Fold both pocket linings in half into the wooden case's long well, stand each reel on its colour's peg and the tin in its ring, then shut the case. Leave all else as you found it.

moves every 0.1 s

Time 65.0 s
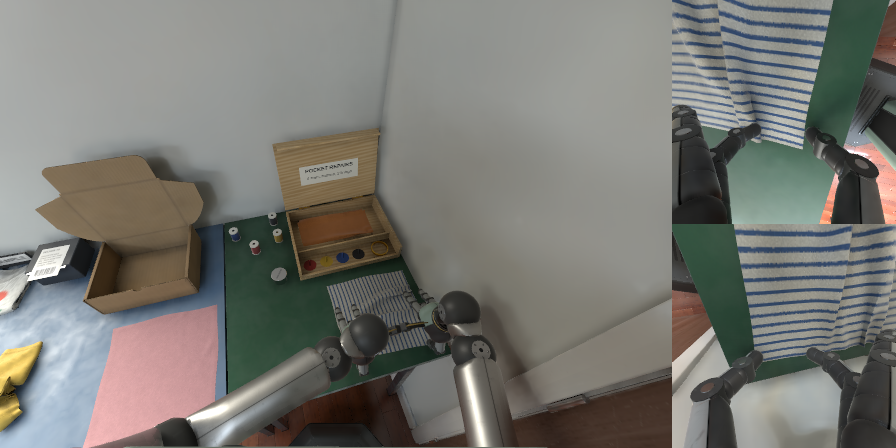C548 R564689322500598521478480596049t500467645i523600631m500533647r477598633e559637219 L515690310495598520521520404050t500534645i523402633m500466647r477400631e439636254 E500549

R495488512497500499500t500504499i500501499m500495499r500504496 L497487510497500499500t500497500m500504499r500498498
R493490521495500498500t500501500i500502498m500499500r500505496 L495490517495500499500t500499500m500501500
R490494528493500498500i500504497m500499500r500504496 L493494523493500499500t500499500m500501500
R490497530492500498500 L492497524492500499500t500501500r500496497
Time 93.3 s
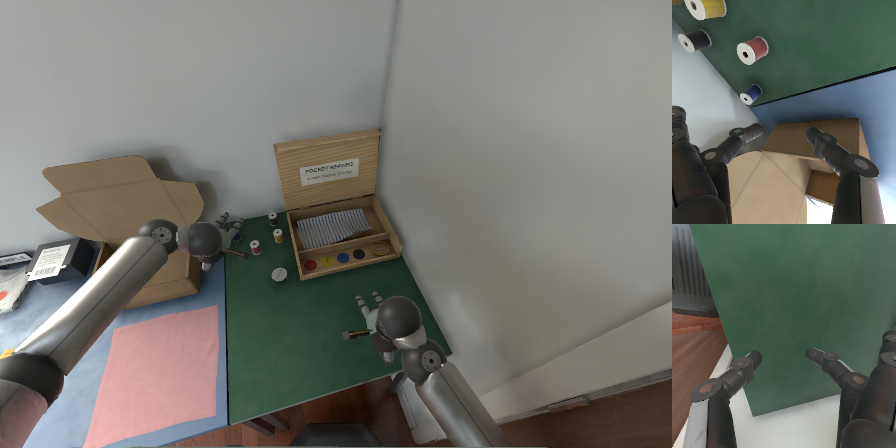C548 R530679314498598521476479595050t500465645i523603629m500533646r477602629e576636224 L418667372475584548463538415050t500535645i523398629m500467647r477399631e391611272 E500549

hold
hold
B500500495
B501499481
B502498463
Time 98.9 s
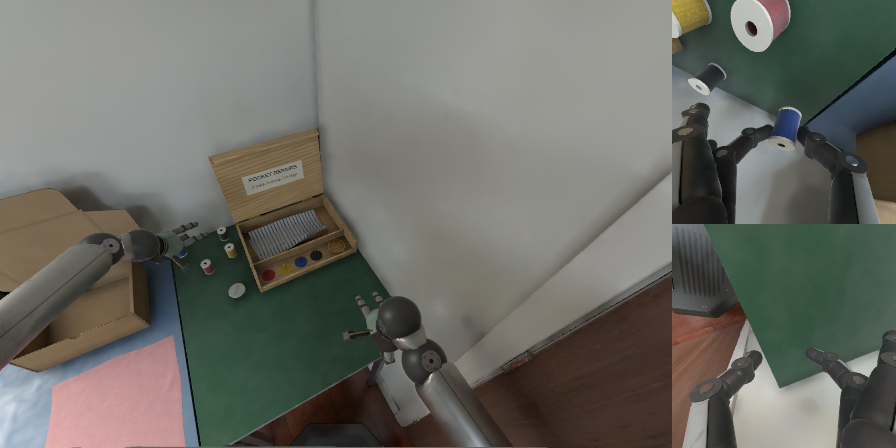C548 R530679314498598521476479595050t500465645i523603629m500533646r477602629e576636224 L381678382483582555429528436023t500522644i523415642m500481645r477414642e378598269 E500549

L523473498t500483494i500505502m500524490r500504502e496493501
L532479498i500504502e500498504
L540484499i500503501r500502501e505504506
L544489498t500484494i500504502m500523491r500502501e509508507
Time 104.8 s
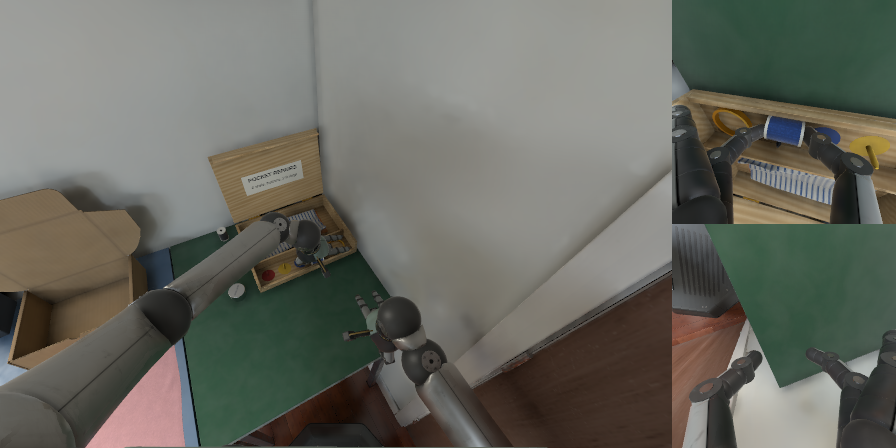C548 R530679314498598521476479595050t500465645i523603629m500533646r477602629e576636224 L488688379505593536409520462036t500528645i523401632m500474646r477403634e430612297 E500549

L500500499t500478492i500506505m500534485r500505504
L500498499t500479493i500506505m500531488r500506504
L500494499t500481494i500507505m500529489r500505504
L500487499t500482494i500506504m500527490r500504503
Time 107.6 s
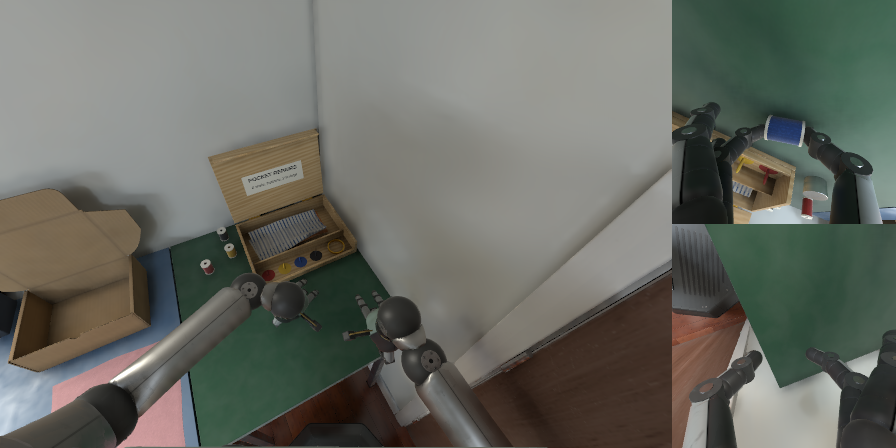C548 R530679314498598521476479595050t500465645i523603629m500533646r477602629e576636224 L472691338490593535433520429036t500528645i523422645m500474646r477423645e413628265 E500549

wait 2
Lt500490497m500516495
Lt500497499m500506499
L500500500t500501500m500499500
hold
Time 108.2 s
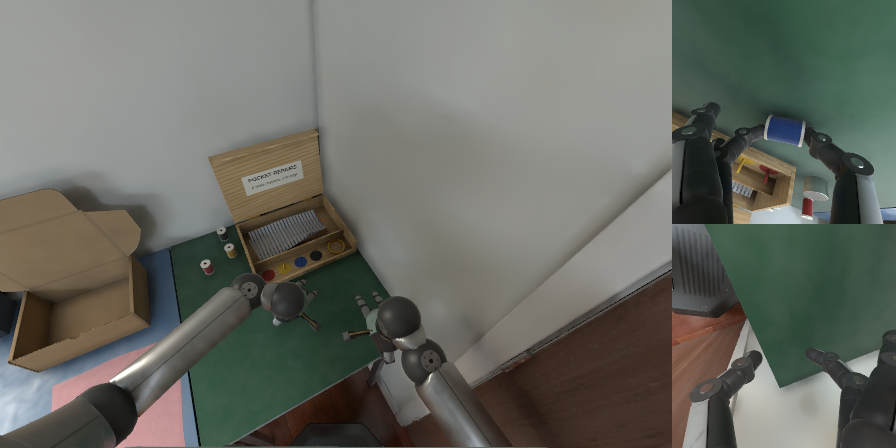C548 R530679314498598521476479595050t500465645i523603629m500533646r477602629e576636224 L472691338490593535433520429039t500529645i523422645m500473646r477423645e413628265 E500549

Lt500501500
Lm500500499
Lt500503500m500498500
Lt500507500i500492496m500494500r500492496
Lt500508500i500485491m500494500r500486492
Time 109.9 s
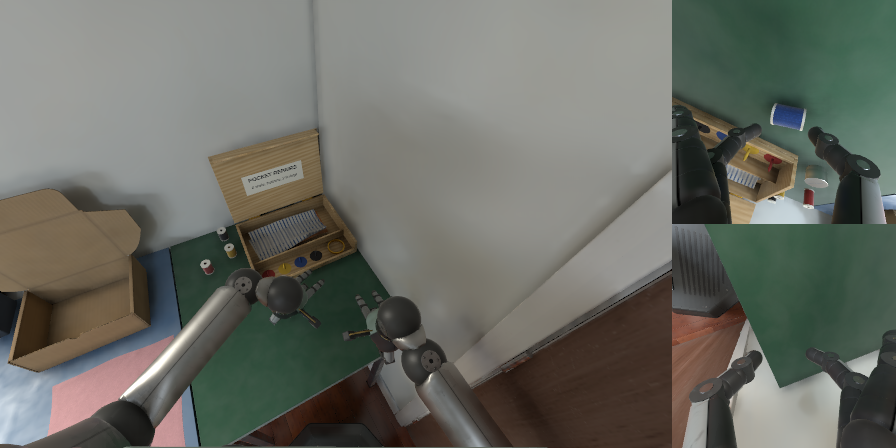C548 R530679314498598521476479595050t500465645i523603629m500533646r477602629e576636224 L472684338491593535432520430053t500537645i523399631m500466646r477402633e420632260 E500549

L499487499502508502500
L499493499502512502500
L498497499503515502500t500499500
L498498498503517503500
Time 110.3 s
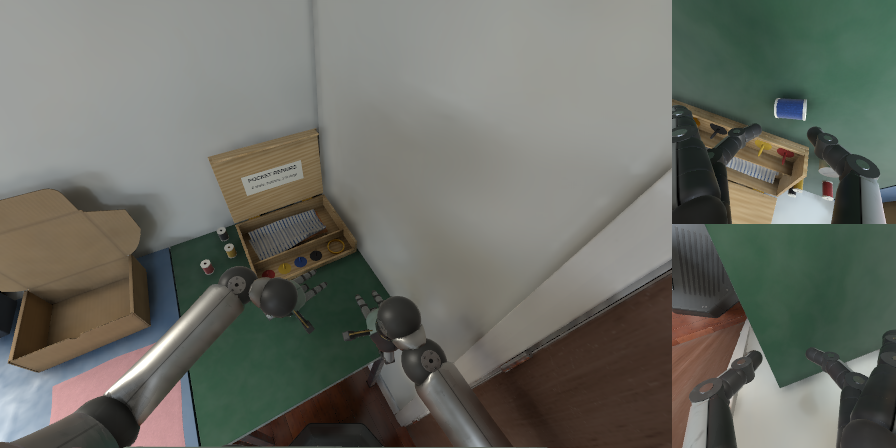C548 R530679314497598521476479595050t500465645i523603629m500533646r477602629e576636224 L471681338495591540419520445053t500536645i523399631m500466646r477402633e414630261 E500549

L497500498503517503500
L499500497503518502500
L498501497503518502500
L498500498503518502500e470474512
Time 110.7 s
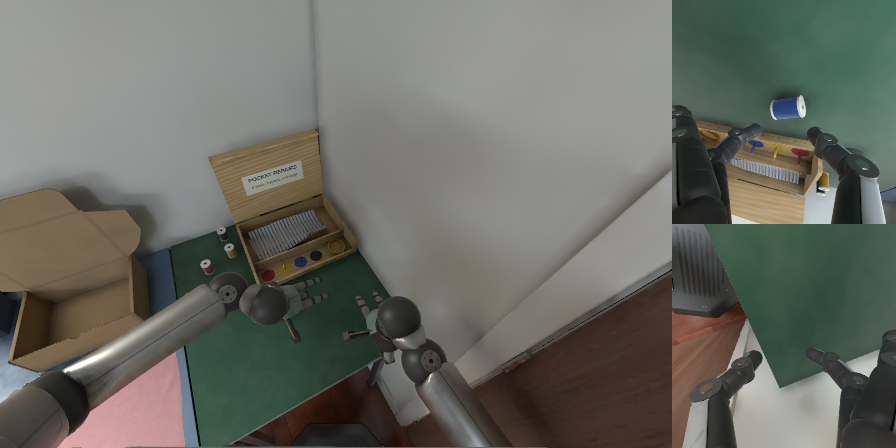C548 R530679314498598521476479595050t500465645i523603629m500533646r477602629e576636224 L471682338503589545406518470052t500536645i523399631m500466646r477402633e399619268 E500549

L497500498503518502500
L498500498503517502500
L498500498504517503500
L499499498504518503500
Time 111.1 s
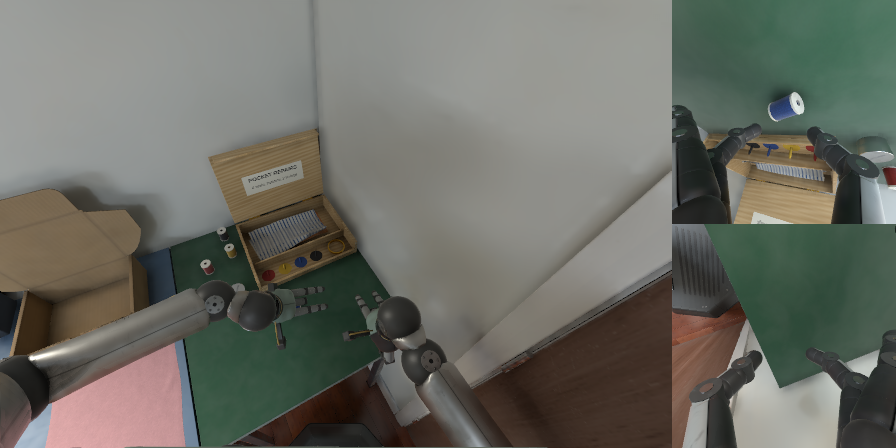C548 R530679314498598521476479595050t500465645i523603629m500533646r477602629e576636224 L470682337511587547401515496052t500536645i523399631m500466646r477402633e389611271 E500549

L498499498503518502500
L498499499503518502500
L498500498503518502500
L499500498503517502500
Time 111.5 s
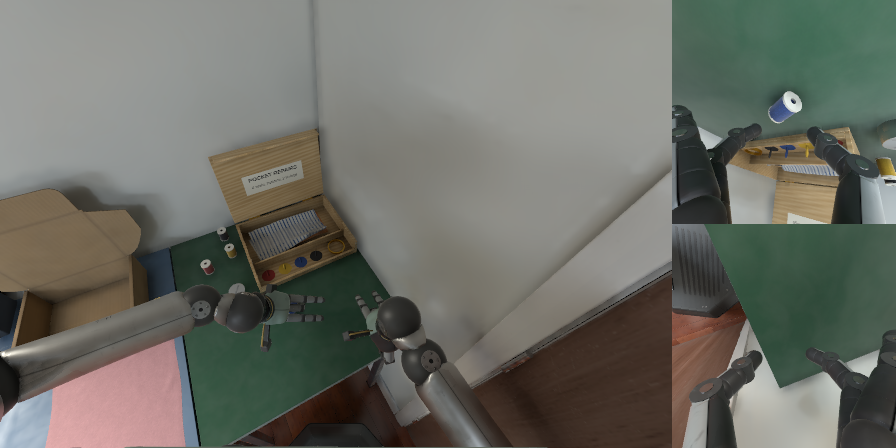C548 R530679314498598521476479595050t500465645i523603629m500533646r477602629e576636224 L469682337521586547403511524052t500536645i523399631m500466646r477402633e383605271 E500549

L499500498504517503500
L498500499504517503500
L498499499503518503500
L499500498503518502500
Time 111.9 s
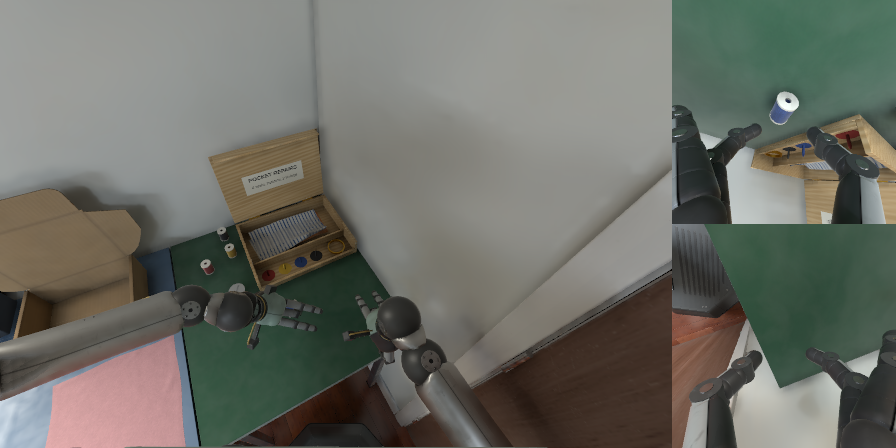C548 R530679314498598521476479595050t500465645i523603629m500533646r477602629e576636224 L469682337530585544413505549052t500536645i523399631m500466646r477402633e380601270 E500549

L499500498503517502500e494490503
L498500499503515502500
L499499500502511502500
L500499499501508501500
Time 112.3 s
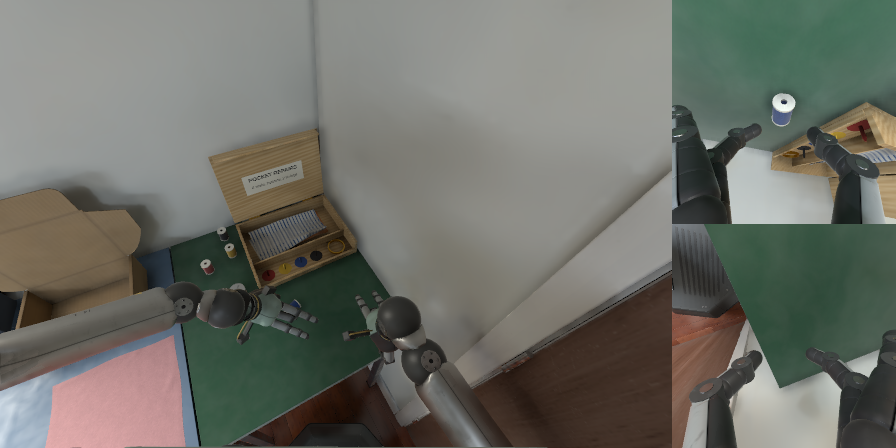C548 R530679314498598521476479595050t500465645i523603629m500533646r477602629e576636224 L468682337536584541424501566052t500536645i523399631m500466646r477402633e378597271 E500549

hold
hold
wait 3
L502500499
hold
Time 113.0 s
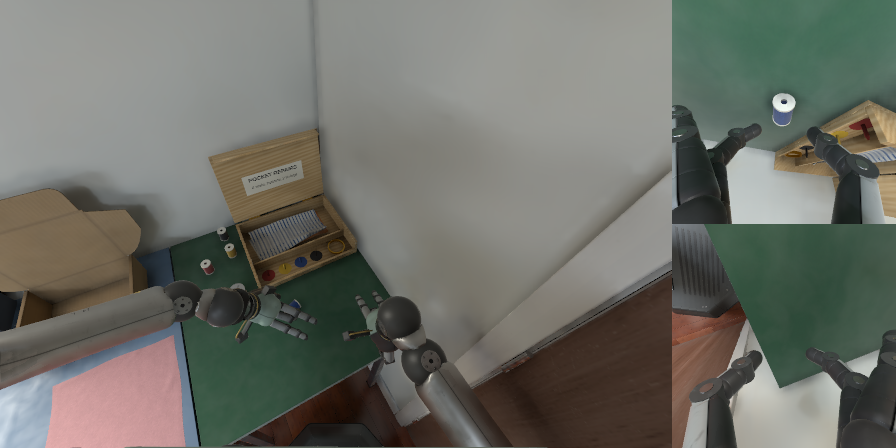C548 R530679314498598521476479595050t500465645i523603629m500533646r477602629e576636224 L468682336537584540426501567052t500536645i523399631m500466646r477402633e378597271 E500549

hold
hold
L501502499499500500500t500496500i500498498m500503501r500496496
L501506499497500499500t500493500m500506501
L502510500495501498500t500490499m500510500
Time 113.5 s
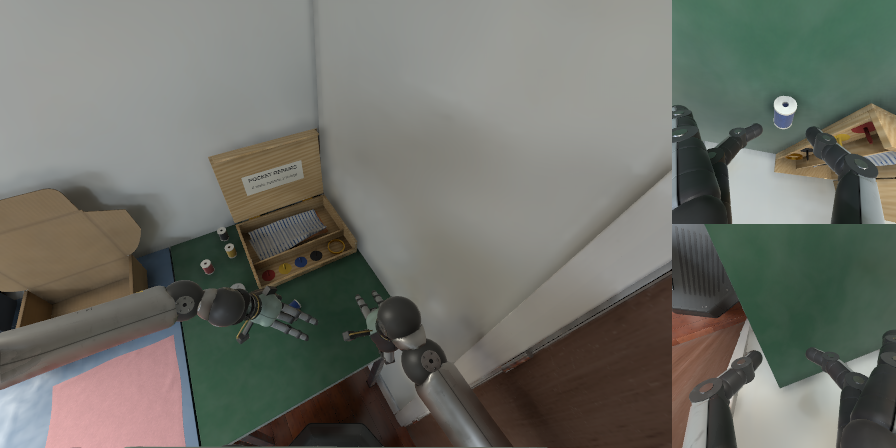C548 R530679314498598521476479595050t500465645i523603629m500533646r477602629e576636224 L468684336537585538426502567048t500534645i523400631m500468647r477402633e378597272 E500549

L503514500495501497500t500488500m500511500
L502514500496500498500t500495499i500498498m500506499
L501513499498500499500t500486496i500501500m500520493r500498498
L500510499t500498500i500497498m500502500r500495496
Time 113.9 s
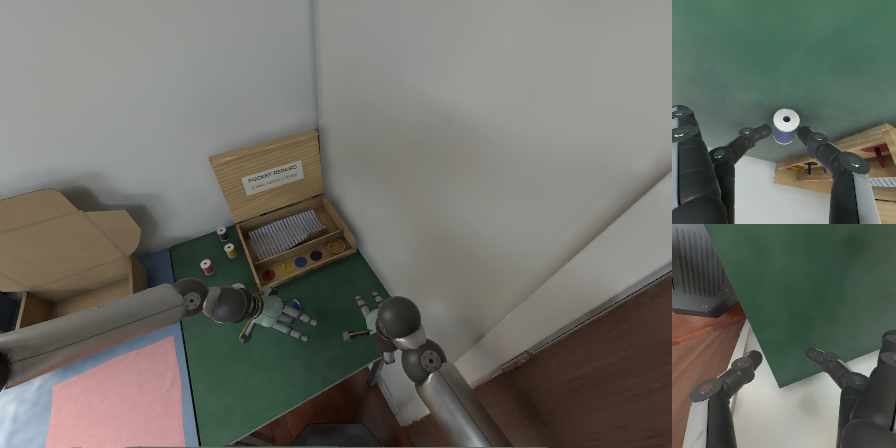C548 R530679314498598521476479595050t500465645i523603629m500533646r477602629e576636224 L469690337540585533426509567025t500523644i523401632m500481645r477402633e381600273 E500549

L501508499t500499500m500500501
L500506498t500490497i500497498m500514495r500497497
Lt500480492i500502501m500531485r500502502
L500500500t500476490i500506505m500536481r500506505
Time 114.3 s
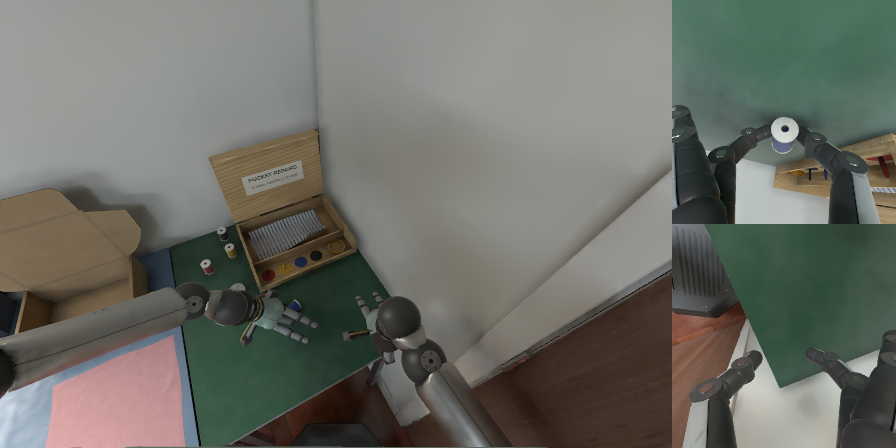C548 R530679314498598521476479595050t500465645i523603629m500533646r477602629e576636224 L469692336540585533426509567024t500522644i523401632m500481646r477402633e381601273 E500549

Lt500478491i500506505m500535482r500506505
L500499500t500480492i500506505m500532484r500507505
L500497500t500481492i500506505m500531485
L500492499t500484494i500505504m500527488r500504503
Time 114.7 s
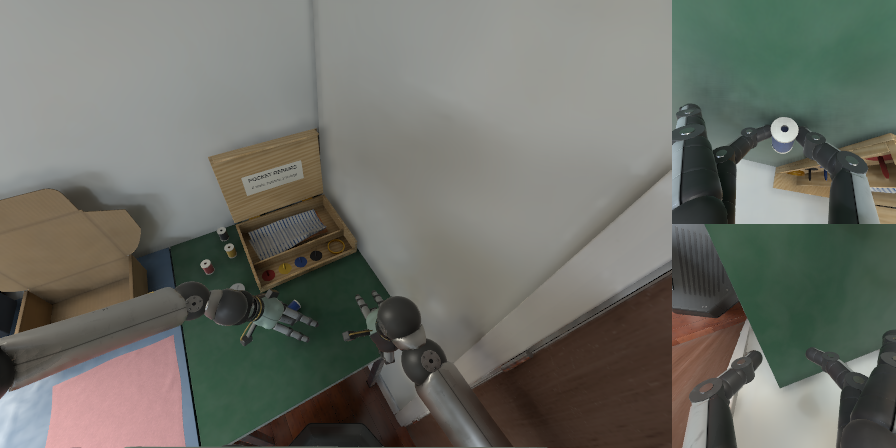C548 R530679314498598521476479595050t500465645i523603629m500533646r477602629e576636224 L469692337540585533426509567023t500521644i523408638m500481646r477409639e381601273 E500549

L501486499t500490497i500504503m500518493r500505503
L501480499t500494499m500513496
L501478499r500502501
L501482499r500502501
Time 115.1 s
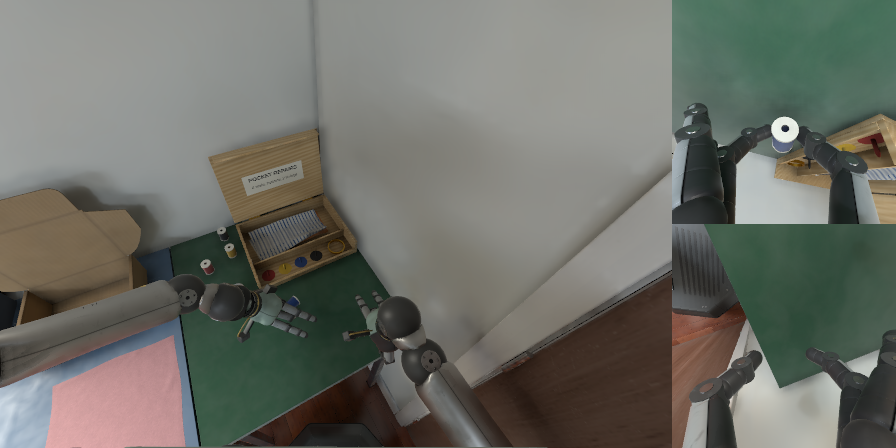C548 R530679314498598521476479595050t500465645i523603629m500533646r477602629e576636224 L469684336540585533426509567024t500522645i523411640m500481646r477414642e379598273 E500549

L501488500r500503501
L500493500t500493498m500512496
Lm500511497r500503502
Lt500494498m500510497r500504502
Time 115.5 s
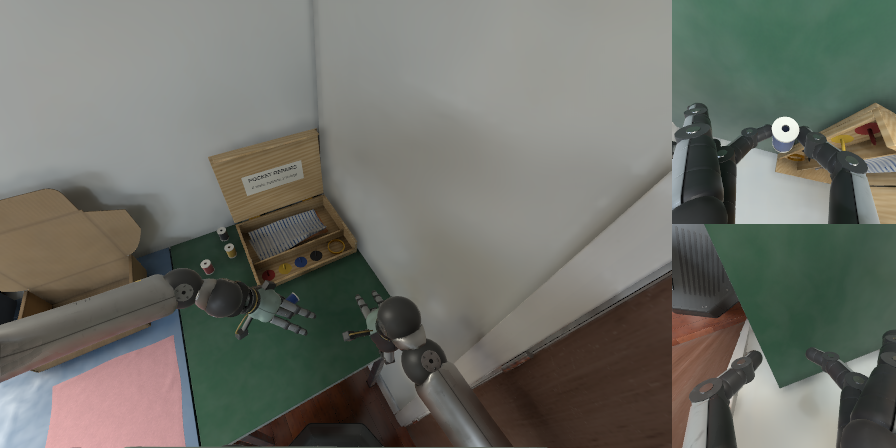C548 R530679314498598521476479595050t500465645i523603629m500533646r477602629e576636224 L469681337540585533426509567025t500523645i523411640m500481646r477417643e379596273 E500549

hold
Lr500501500
L500499499498498499500m500510497r500501500
L499499498497496497500t500495499m500509497r500502501
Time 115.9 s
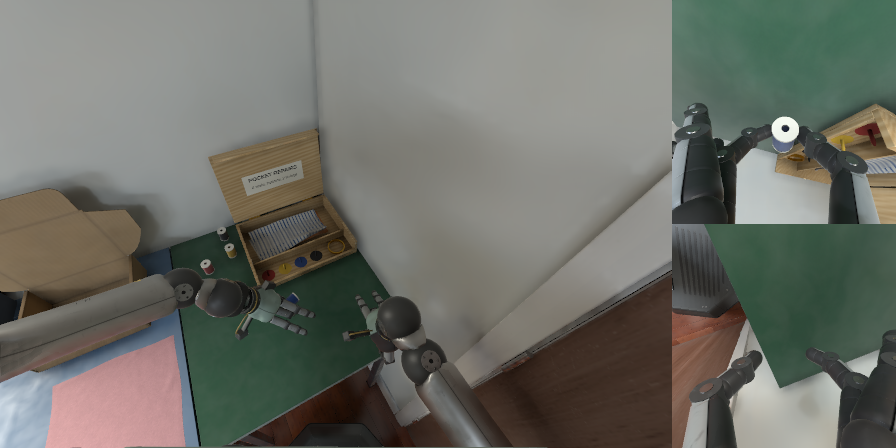C548 R530679314498598521476479595050t500465645i523603629m500533646r477602629e576636224 L469681336540586532426510566025t500523645i523411640m500481646r477420644e379596274 E500549

L497498498495493495500r500502501
L495498497492490493500
L494497497491488492500
L493497496490487492500
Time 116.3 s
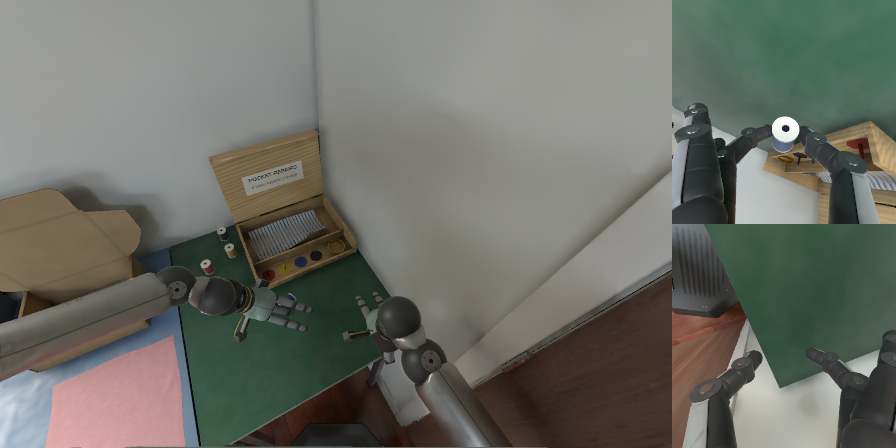C548 R530679314498598521476479595050t500465645i523603629m500533646r477602629e576636224 L467681336544585529419524553025t500523645i523411640m500481646r477422645e377595272 E500549

L493497496491488492500i500499499r500499499
L494497496491488492500
L494497496490487492500
L493497496490487491500i500501501m500508497r500499499
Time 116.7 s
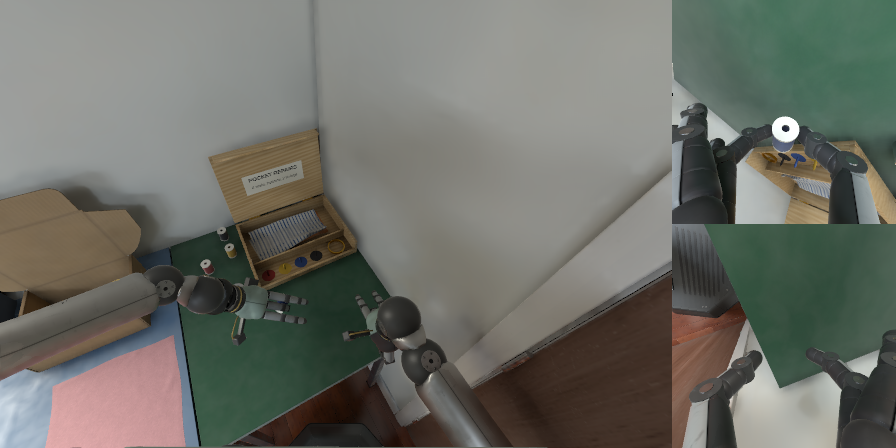C548 R530679314498598521476479595050t500465645i523603629m500533646r477602629e576636224 L464680334549583526414540532025t500523645i523411640m500481646r477421644e375594269 E500549

L494497496491488491500t500494498i500503502m500510496
L494497497491488492500t500495498m500508497r500500501
L493498496490488492500i500500499
L493497496490487492500t500494498i500500499m500509497r500501501
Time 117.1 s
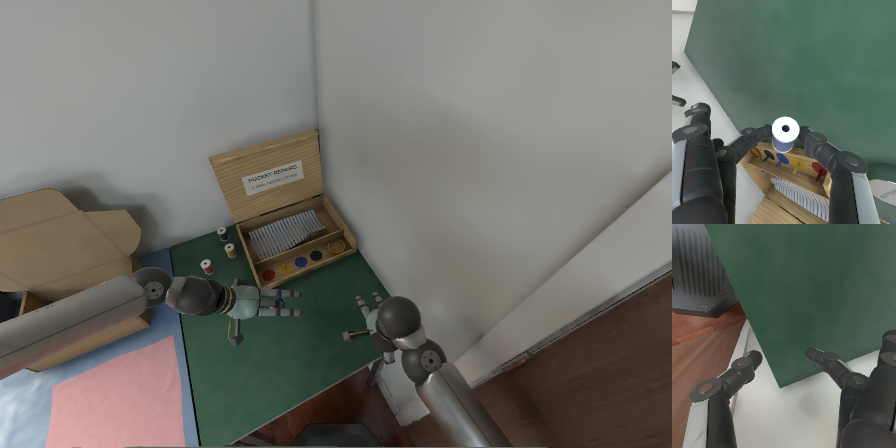C548 R530679314498598521476479595050t500465645i523603629m500533646r477602629e576636224 L461679333555580524417554509025t500523645i523414642m500481646r477420644e373593265 E500549

L494497496490487492500t500493498i500502501m500511496
L494497496491488491500t500492498i500506503m500513496
L494497497491488491500i500507504m500512496r500501500e495495494
L494498496491488492500i500505502e495494495
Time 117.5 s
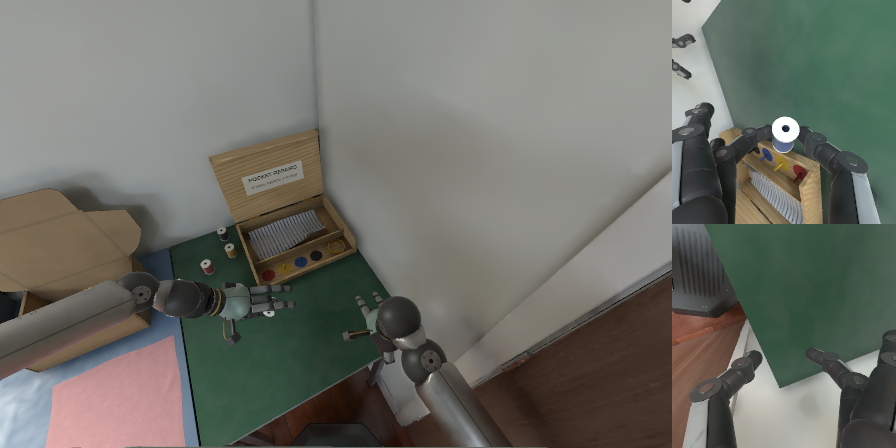C548 R530679314498598521476479595050t500465645i523603629m500533646r477602629e576636224 L458678332561576523425564485024t500523645i523418643m500481646r477422645e370591262 E500549

L494497496490487492500t500493498i500504502e496496493
L494498495490487492500t500491497m500514495
L494498496491487491500t500493498i500502501m500511496
L494497496491488491500
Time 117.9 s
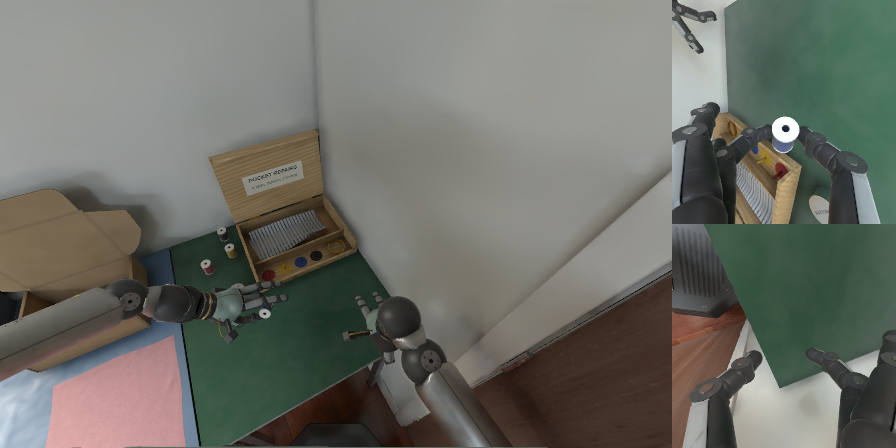C548 R530679314498598521476479595050t500465645i523603629m500533646r477602629e576636224 L455677330565572525439569461024t500523645i523422645m500481646r477422645e368590258 E500549

L493498496490487492500
L494499496490487492500
L494501496491488492500m500512496
L494502496491488492500m500511496
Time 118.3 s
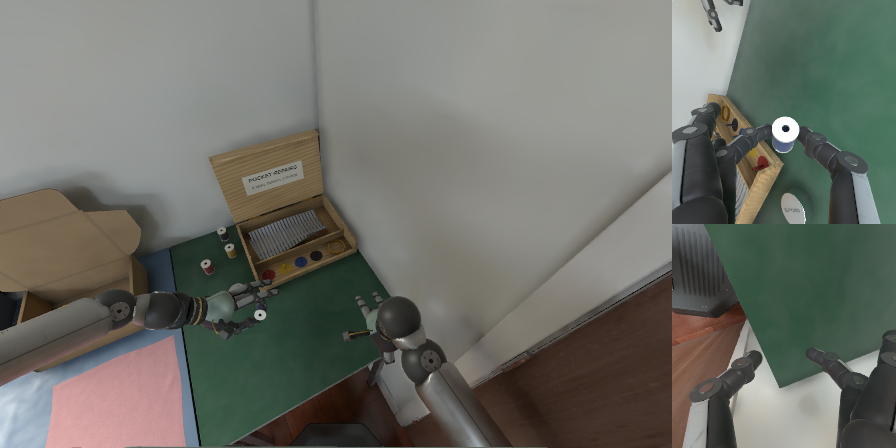C548 R530679314498598521476479595050t500465645i523603629m500533646r477602629e576636224 L452677329569567527457568441024t500523645i523422645m500481646r477422645e367589255 E500549

L494502496491487492500
L494502495491487491500
L494502495491488491500m500512496
L493502496491488492500m500511496
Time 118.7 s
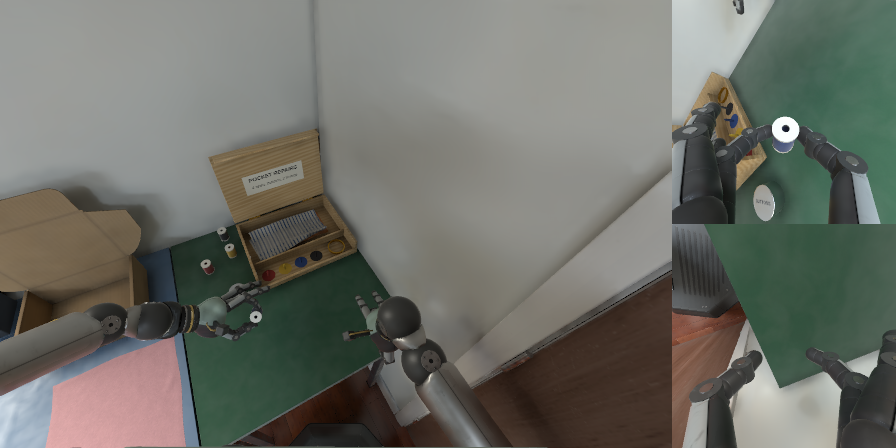C548 R530679314498598521476479595050t500465645i523603629m500533646r477602629e576636224 L449678328572562531479562425024t500523645i523422645m500481646r477422645e366588251 E500549

L494502496491487492500
L494502496491487492500
L494502495490488492500m500512496
L494502495490487492500m500511496
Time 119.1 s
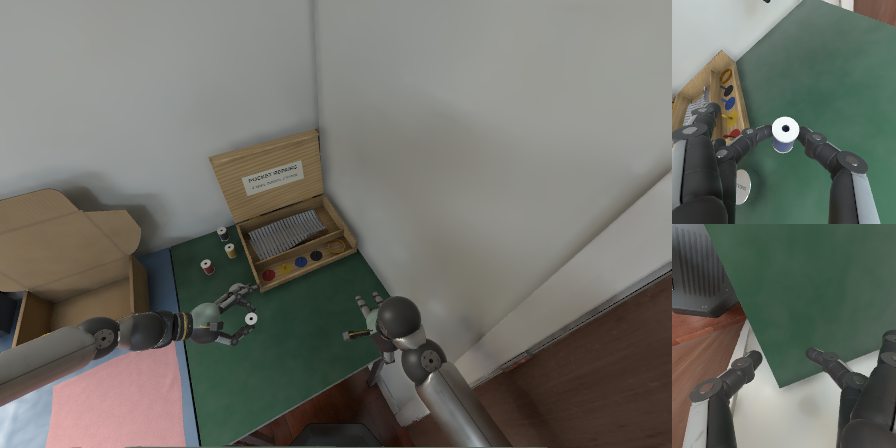C548 R530679314498598521476479595050t500465645i523603629m500533646r477602629e576636224 L446680326573559536501551414024t500523645i523422645m500481646r477422645e365588247 E500549

L494502496491487492500
L494503495491488491500t500494498
L494503496491488491500
L494502496491487492500
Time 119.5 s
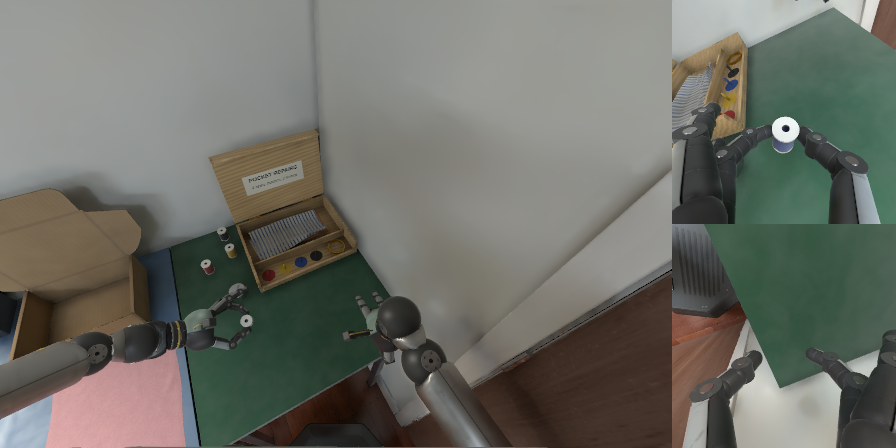C548 R530679314498598521476479595050t500465645i523603629m500533646r477602629e576636224 L442681325573555542524537410025t500523645i523422645m500481646r477422645e365588244 E500549

L494502495490487492500t500493498
L494501495490487492500
L494502496491487492500
L494502496491487492500
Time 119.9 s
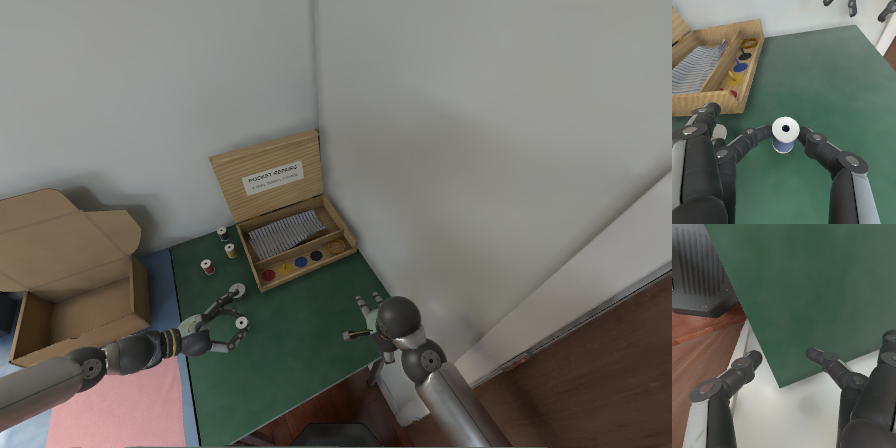C548 R530679314498598521476479595050t500465645i523603629m500533646r477602629e576636224 L439682323570553548545519413025t500523645i523422645m500481646r477422645e365588240 E500549

L495503496491488492500e500500496
L496504496492489493500
L497505497494492495500
L499506498496494496500
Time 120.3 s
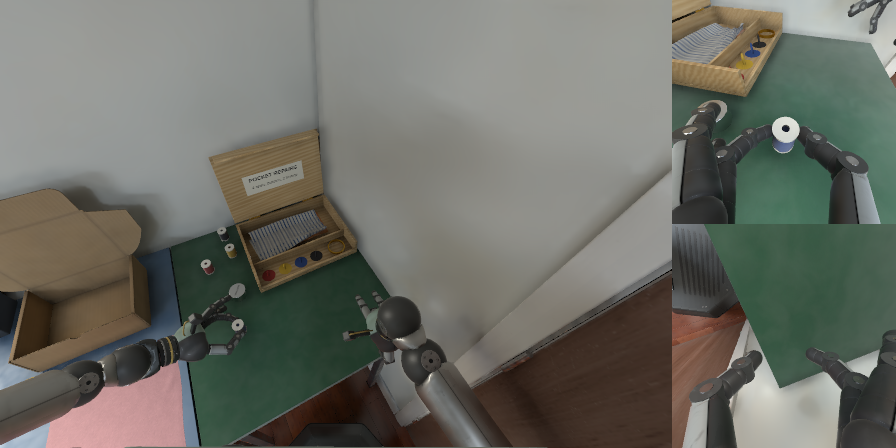C548 R530679314498598521476479595050t500465645i523603629m500533646r477602629e576636224 L437684322568552552560503420025t500523645i523422645m500481646r477422645e365589238 E500549

L500505499
L501504499499499499500
hold
hold
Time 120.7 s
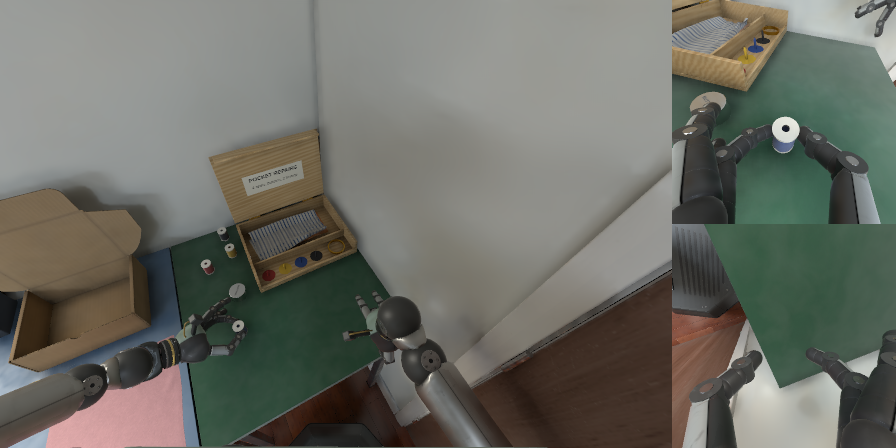C548 R530679314498598521476479595050t500465645i523603629m500533646r477602629e576636224 L437686322567551553562500422025t500523645i523422645m500481646r477422645e366591238 E500549

hold
L501500499
L501501499
L501503499
L500504499
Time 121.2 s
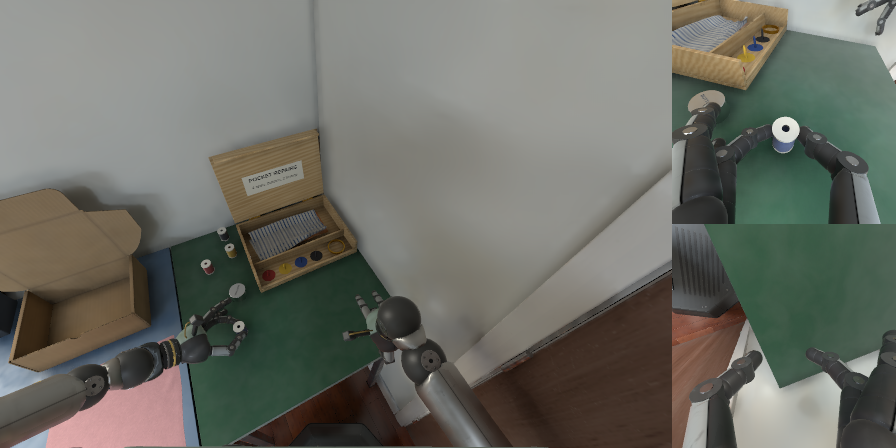C548 R530679314498598521476479595050t500465645i523603629m500533646r477602629e576636224 L437687322567551553562500422025t500523645i523422645m500481646r477422645e366592238 E500549

L500504499
L501503499
hold
L501500499
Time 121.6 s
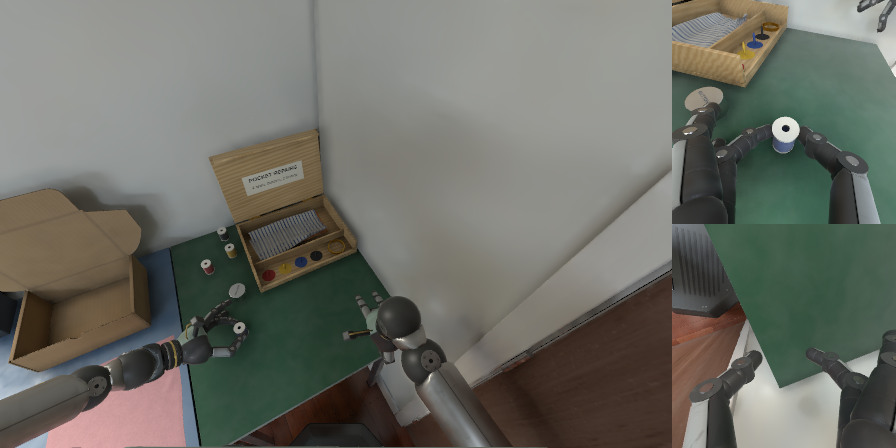C548 R530679314498598521476479595050t500465645i523603629m500533646r477602629e576636224 L437689322567551553562500421025t500523645i523422645m500481646r477422645e367593238 E500549

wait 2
Lt500495499m500509497
Lt500498500m500503499
Lt500501500m500499500
hold
Lt500501500m500499500
Lt500501500
Lt500503500m500497500
Lt500507500i500492496m500492500r500492496
Lt500510500i500486492m500489500r500484491
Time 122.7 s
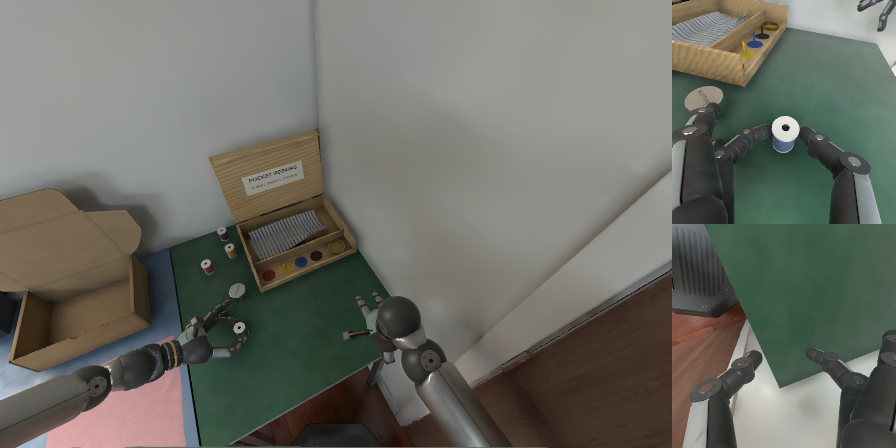C548 R530679314498598521476479595050t500465645i523603629m500533646r477602629e576636224 L437689322567551553562500421033t500527645i523421645m500476646r477421644e367593238 E500549

Lt500508500i500484491r500483490
Li500485490r500485490
Lt500502500i500488491r500490492
Lr500493494
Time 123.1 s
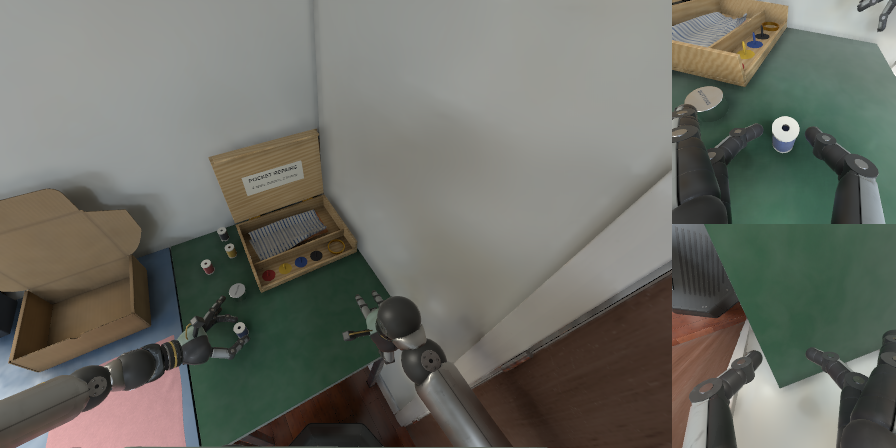C548 R530679314498598521476479595050t500465645i523603629m500533646r477602629e576636224 L437689322567551553562500421049t500534645i523402634m500468646r477402633e367593238 E500549

Li500495496
Lr500497498
hold
hold
